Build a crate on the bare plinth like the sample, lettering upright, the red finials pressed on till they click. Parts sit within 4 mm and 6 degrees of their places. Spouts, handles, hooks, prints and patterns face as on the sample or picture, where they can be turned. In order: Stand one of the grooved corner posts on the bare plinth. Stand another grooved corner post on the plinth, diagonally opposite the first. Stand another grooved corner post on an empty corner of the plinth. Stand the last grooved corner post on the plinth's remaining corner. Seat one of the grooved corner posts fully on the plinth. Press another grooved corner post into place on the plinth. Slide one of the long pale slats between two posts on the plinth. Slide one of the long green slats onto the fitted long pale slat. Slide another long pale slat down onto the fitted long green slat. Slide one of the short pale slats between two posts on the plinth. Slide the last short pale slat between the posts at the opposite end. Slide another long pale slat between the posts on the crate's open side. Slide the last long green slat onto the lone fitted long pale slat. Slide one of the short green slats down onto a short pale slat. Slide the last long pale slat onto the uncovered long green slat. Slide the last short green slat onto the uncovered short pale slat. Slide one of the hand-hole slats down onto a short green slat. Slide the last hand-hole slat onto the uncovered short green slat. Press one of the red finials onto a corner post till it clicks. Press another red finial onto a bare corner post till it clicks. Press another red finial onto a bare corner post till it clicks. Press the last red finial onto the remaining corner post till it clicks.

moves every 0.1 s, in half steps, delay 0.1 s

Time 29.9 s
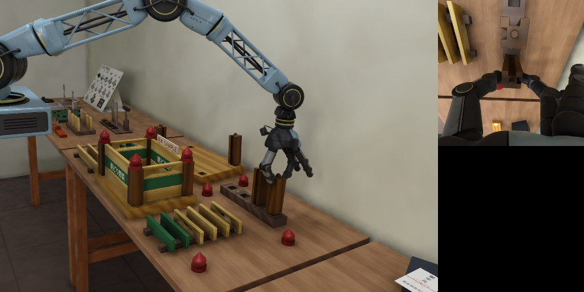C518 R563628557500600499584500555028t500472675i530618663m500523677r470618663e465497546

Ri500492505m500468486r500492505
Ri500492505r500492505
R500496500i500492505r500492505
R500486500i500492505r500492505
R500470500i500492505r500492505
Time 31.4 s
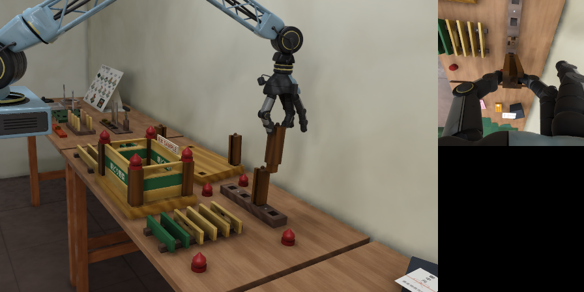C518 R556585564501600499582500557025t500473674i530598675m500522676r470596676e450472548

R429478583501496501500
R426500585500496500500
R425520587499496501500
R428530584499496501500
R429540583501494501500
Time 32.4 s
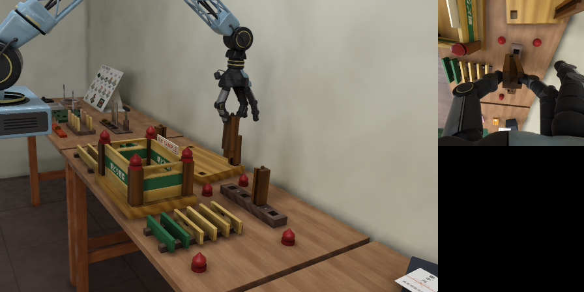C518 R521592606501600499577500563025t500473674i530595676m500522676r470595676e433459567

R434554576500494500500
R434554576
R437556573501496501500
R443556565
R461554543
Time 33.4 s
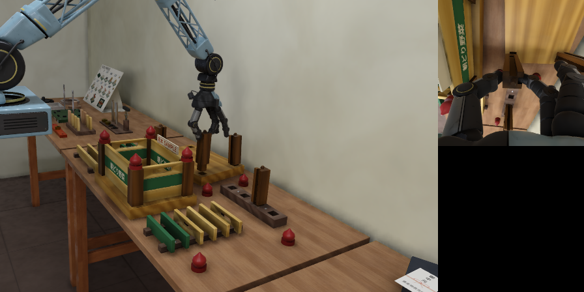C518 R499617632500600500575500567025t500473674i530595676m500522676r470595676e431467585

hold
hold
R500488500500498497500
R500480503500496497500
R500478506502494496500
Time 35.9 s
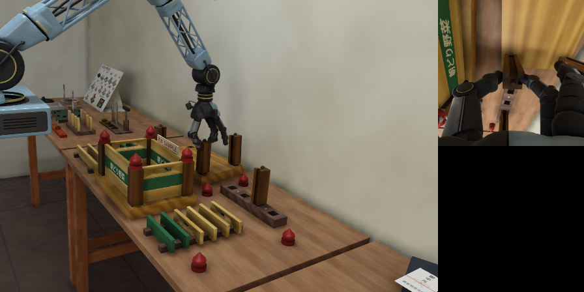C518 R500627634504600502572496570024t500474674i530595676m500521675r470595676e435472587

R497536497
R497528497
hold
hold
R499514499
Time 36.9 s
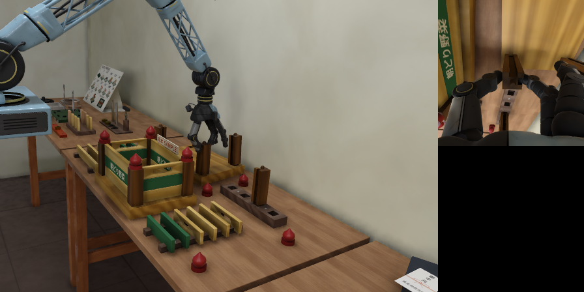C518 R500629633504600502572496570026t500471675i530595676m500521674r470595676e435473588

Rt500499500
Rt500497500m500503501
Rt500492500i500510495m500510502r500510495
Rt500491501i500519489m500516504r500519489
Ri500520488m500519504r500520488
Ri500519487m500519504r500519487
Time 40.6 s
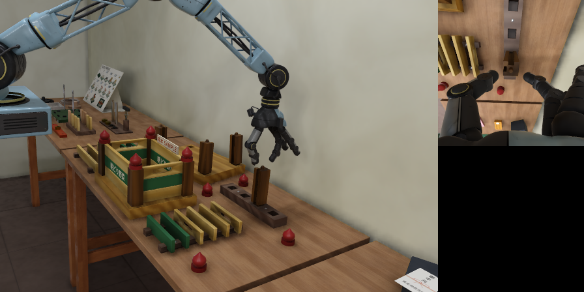C518 R552617573501600499584500555051t500462676i530624657m500537678r470624657e457484554

R500552500t500501500m500498500
R499542499t500505500m500495500
R500526500t500508500m500492500
R500512500t500511500m500489500
Rt500502500m500497499
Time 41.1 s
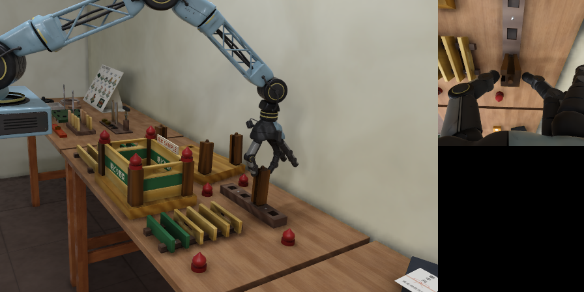C518 R552628573500600499584500555044t500465676i530624657m500533678r470624658e460490555

Rt500509498i500496504m500485496r500496503
Rt500517494i500493506m500473489r500493506
Rt500524491i500493506m500464485r500492506
Ri500492506r500492506
Rt500524491i500492506m500466485r500492506
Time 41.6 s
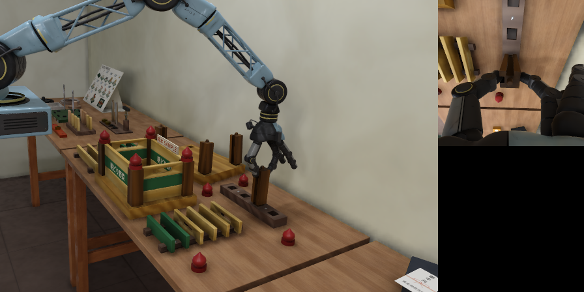C518 R552628574500600499584500555031t500471675i530619662m500525677r470618662e461491555

Ri500492506r500492505
Ri500492505r500492505
Ri500492505r500492505
R500496500i500493504r500492505
R500484500i500492504r500492505
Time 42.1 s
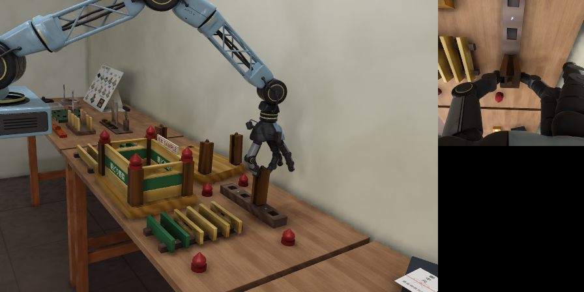C518 R552628574500600499584500555031t500471675i530607670m500525677r470607670e461491555

R499468501r500492504
R495450507i500494503
R491438516500498500500i500494503
R478448547500492500500r500497501
R463464579500484500500
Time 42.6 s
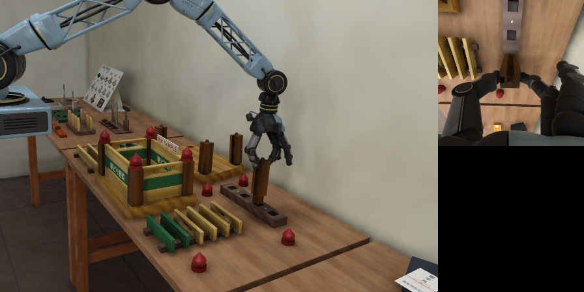C518 R551619575501600500583500555031t500471675i530598675m500525677r470597676e457485555

R452482602499474501500
R449486608499466501500
R447488609500462500500e481486533
R447488609501460501500e481488530
R449490608501460501500
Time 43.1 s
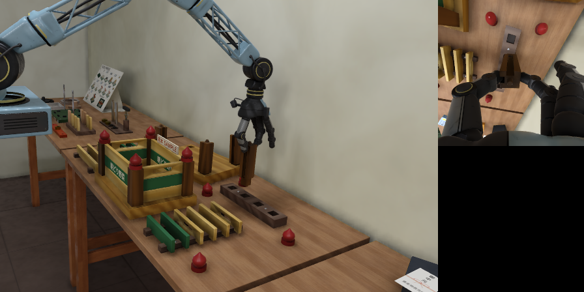C518 R540614599501600499568500573031t500471675i530595676m500525677r470594676e451479565

R449492608500460500500
R447494609500460500500
R446494608500460500500
R448494606501460501500
R449494608501460501500
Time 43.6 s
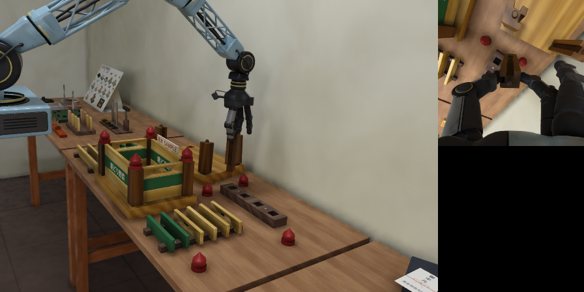C518 R527612627501600499538500593031t500471675i530595676m500525677r470594676e446478575

R450494609500460500500
R447496609500460500500
R447494609501460499500
R449494608501460499500
R448496606500460500500
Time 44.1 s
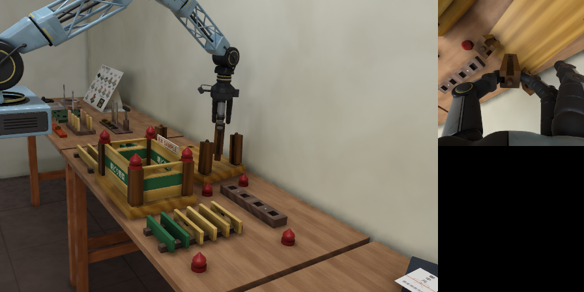C518 R514611655501600500502500600031t500471675i530595676m500525677r470594676e443481587

R447498609500460500500
R449496608501460499500
R449496608503460500500
R449498608500462500500
R449502608500462500500
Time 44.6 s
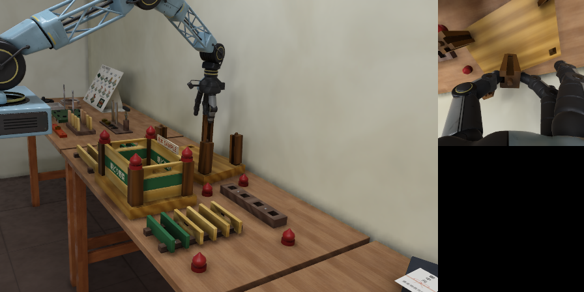C518 R501610683501600500467500594031t500471675i530595676m500525677r470594676e439489600

R447502609501460499500
R449500608501460499500
R451504604501466499500
R454512598500476500500
R465522572500486500500
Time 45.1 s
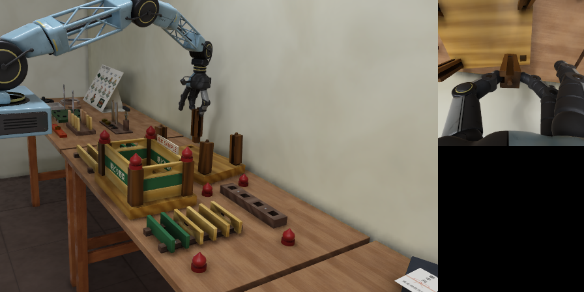C518 R488610711501600500437501578031t500471675i530595676m500525677r470594676e433503617

R481530541501492499500
R495528515
R498520504
hold
hold
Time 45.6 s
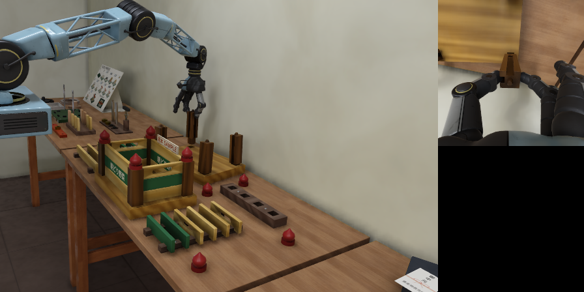C518 R483617722501600500432501573031t500471675i530595676m500525677r470594676e430514625

hold
hold
R501508499
R502516496503502500500
R502524496
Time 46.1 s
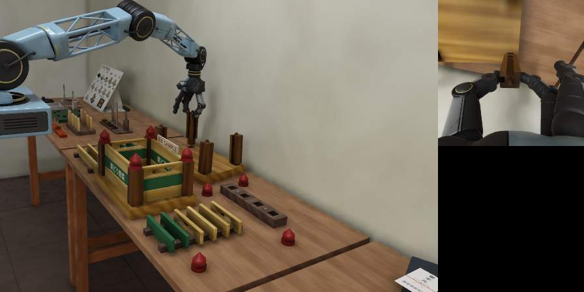C518 R483618722501600500432501573031t500471675i530595676m500525677r470594676e430514624

R501526499
R499530501
R499532501
R499544499
R500548497
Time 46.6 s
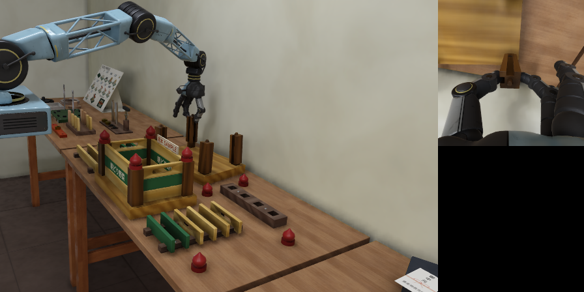C518 R483622722502600502432500574030t500472674i530595676m500525677r470594676e431516624

R499550499
R499546499
R499542499
R499538499
R499532499
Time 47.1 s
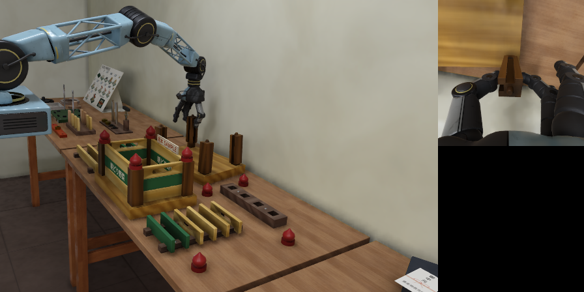C518 R484629722502600502432500574030t500472674i530595676m500526677r470594676e431520625

R499528499
hold
hold
R499530499
R499532499
R497532497
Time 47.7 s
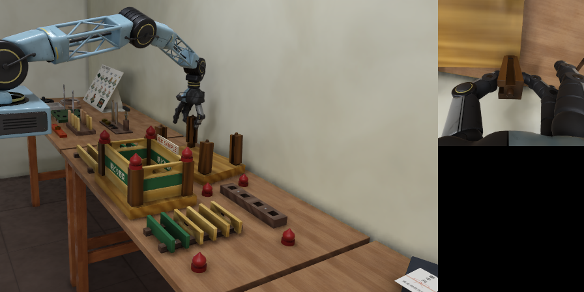C518 R484630722502600502432500574030t500472674i530595676m500526677r470594676e431520625

hold
hold
hold
R500514497
R499502499
R499486499
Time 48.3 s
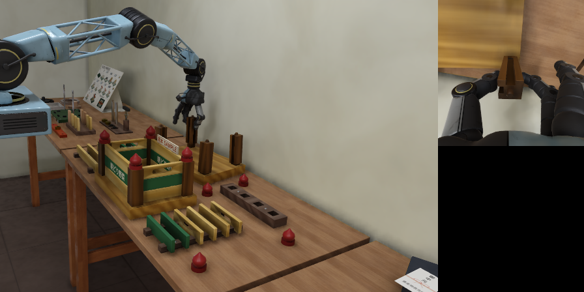C518 R484630722502600502432500574030t500472674i530595676m500526677r470594676e431520625

R500470497
R501464499
R501472499
R499490499
hold
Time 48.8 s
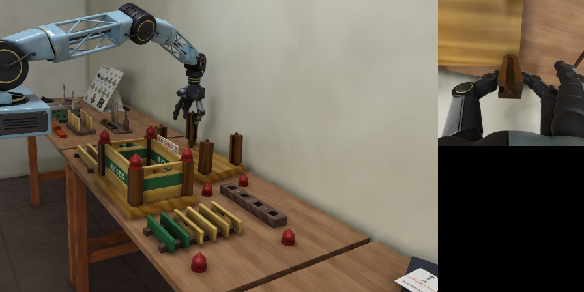C518 R484625722501600502432500574030t500472674i530595676m500526677r470594676e431517625

hold
R500498500
hold
hold
R500506500500498500500
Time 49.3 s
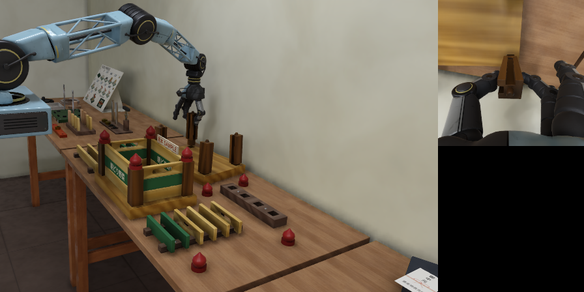C518 R483625722501600501432500574030t500472674i530595676m500526677r470594676e431517625

R500512500
R500520500501498499500
R500524500
R501528499
R499534499
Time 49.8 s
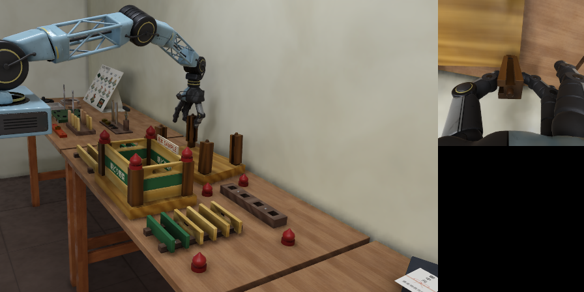C518 R484628722502600502431500573030t500472674i530595676m500526677r470594676e431518625

R500544500
R499548499
R499554499
R499552499
R497548497
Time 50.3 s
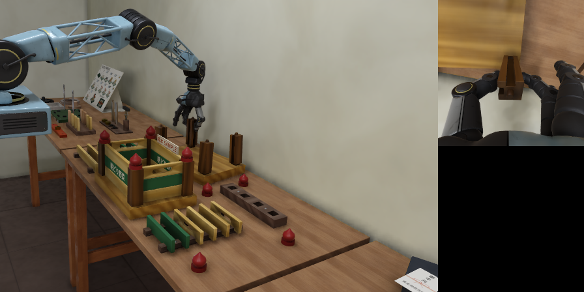C518 R484634722502600502431500573030t500472674i530595676m500526677r470594676e431522626

R497542497
R497536497
hold
hold
R500518497
R500514497t500517495m500473490
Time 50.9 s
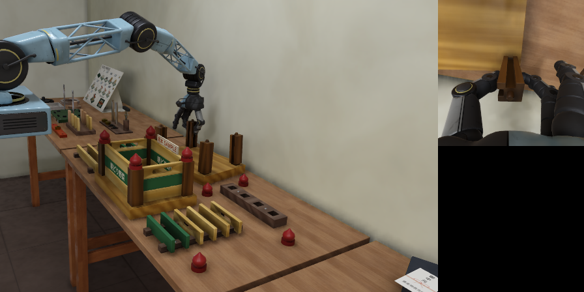C518 R484637722503600502431500573030t500472674i530595676m500526677r470594676e431524626

R499512499t500506499m500490498
Rt500499500m500499500
Rm500501500
hold
Rt500500499
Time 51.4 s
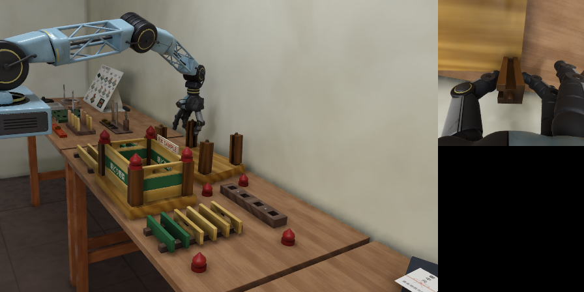C518 R484638722502600502431500572035t500470675i530595676m500528677r470594676e432525626

Rt500498500m500502500
Rt500493500i500510495m500507500r500510495
Rt500489501i500517491m500511500r500519489
Rt500490501i500519489m500508500r500520489
Rt500495501i500516489m500504501r500519487
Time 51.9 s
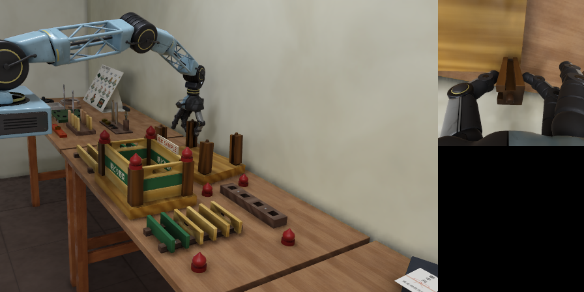C518 R483638722502600502431500573053t500461675i530610669m500537677r470610668e432525626

R501500499i500512491r500512491
Ri500510492r500508493
Ri500507494r500505496
hold
Rr500502499
Ri500502498
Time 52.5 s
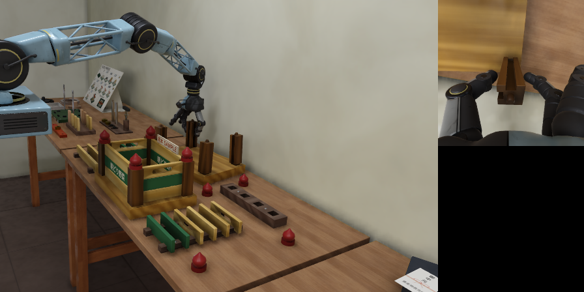C518 R484638722502600502431500573055t500459676i530623659m500538678r470624657e432525626

R500498500t500501500m500498500
R500488500t500504500m500495500
R500472500m500495500
R499444499t500504500m500495500
R500422497t500504500m500495500
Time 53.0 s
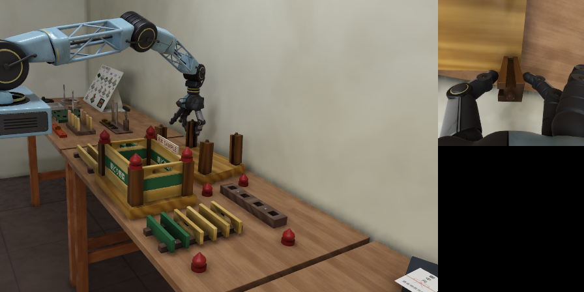C518 R484635722502600502431500573048t500462676i530622659m500534678r470623659e431521626

R504412496t500504500m500495500
R512422486t500504500m500495500
R534442466499500501500t500504500m500495500e520466468
R555460442t500504500m500495500
R573476426t500504500m500495500
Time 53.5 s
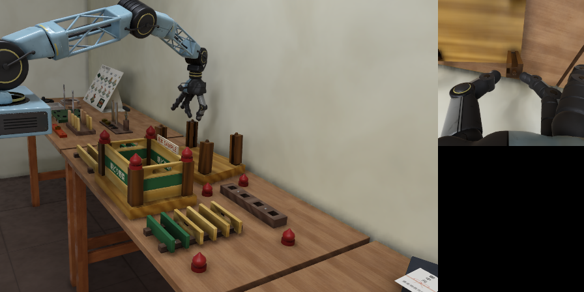C518 R486617719502600502431500573037t500467676i530622659m500528678r470623659e432511621

R576484420t500504500m500495500
R576490420499500501500t500504500m500495500
R578490419t500504500m500495500
R579492418499500501500t500504501m500495500
R579492418t500504501m500495500
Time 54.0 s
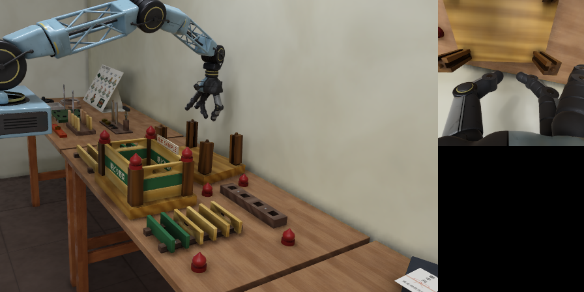C518 R505612699501600501431500573025t500472675i530622659m500520678r470623659e442505608

R579494418t500504500m500495500
R578496419497500500500t500505500m500495500
R576498423t500506500m500495500
R570502429m500495500
R555508442t500505500m500494500
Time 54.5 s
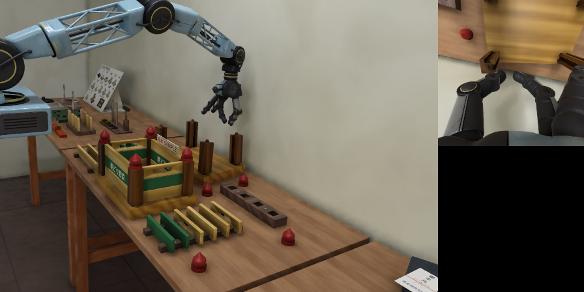C518 R525611678501600500431500572012t500478676i530622659m500513678r470623659e451506597

R539514460t500506500m500495500
R521516481t500506500
R509514492t500506500
R500508497t500506500
Rt500503500m500499500
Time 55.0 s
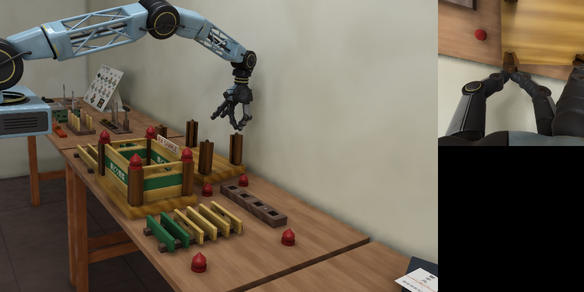C518 R534614669501600500431500572000t500486676i530622659m500508678r470623659e455509592

Rt500506497i500501499m500489495r500500499
Rt500503498i500496503m500494497r500496504
R500500500i500496504r500495504
R500502500m500495498
R500510503i500499500r500498501
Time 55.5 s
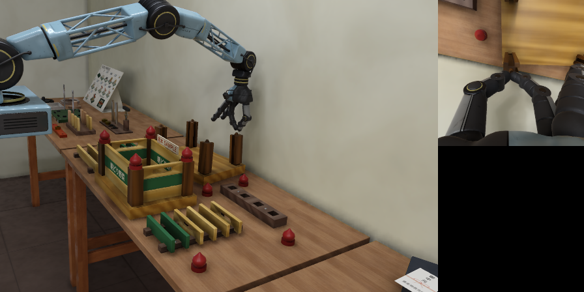C518 R534615669501600500431501572000t500488676i530617664m500507678r470619662e455509592

R498518504m500495498r500496503
R499522501i500497502m500496498r500495503
R500520500i500495504r500495504
R507520499t500502499m500494498r500496503
R514528498t500505498i500498501m500490497r500499500
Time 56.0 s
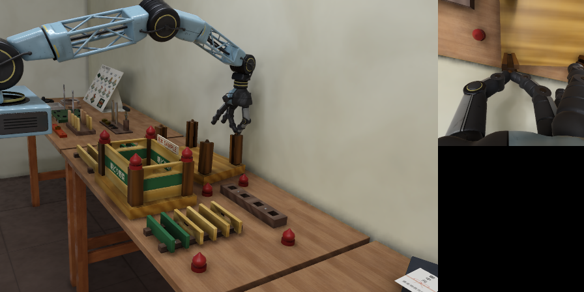C518 R534618669501600500431501572000t500488676i530614665m500507678r470613666e455511593

R513532499t500505498i500501499m500492498r500502498
R504536499i500503497m500492498r500504497
R499530499t500506498i500504497r500504497
Rr500503498
hold
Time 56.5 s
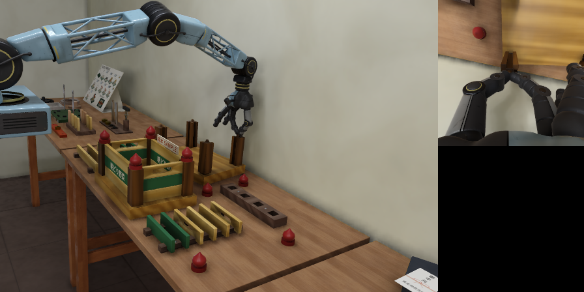C518 R536620669501600500431501573000t500487676i530614665m500505677r470614665e456515594

hold
R500510500
R500496500
R500482500
R496472496m500493497
R478462479t500507497m500492496
